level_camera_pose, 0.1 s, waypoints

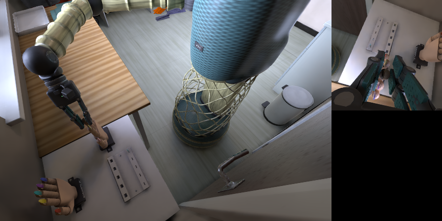R -318 515 270, 29 84 -45, -84 -1 -55, 19. Base. Camera 759, -2 86 52, 100 2 0
R420629318529584455416499445019 B500500500

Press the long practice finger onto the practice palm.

R420633318528584453415499447000 B499500500
